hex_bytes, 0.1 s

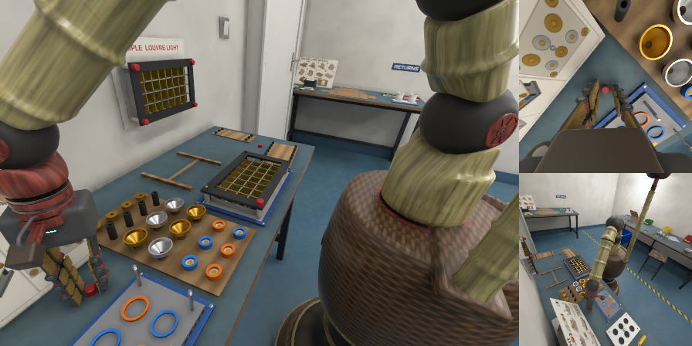R -272 388 249, 0 100 1, 91 0 41, 26. Base. Camera 412, 4 50 86, 100 -7 0

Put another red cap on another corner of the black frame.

7F58078018167E3800FFF800800800
